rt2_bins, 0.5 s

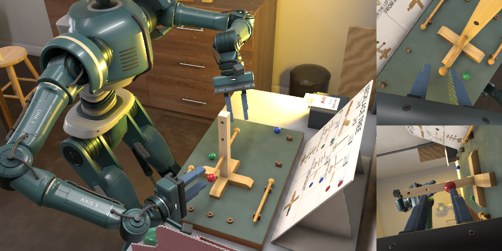R 448 -297 142, 35 94 -2, 2 -3 -100, 37. L 465 -56 175, 29 -37 -88, -91 -39 -13, 30. Base. Camera 777 -986 853, -37 72 -58, 91 41 -6

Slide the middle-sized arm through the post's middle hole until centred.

0 118 160 186 68 109 153 170 188 97 102 115 143 129 186 128 128 128
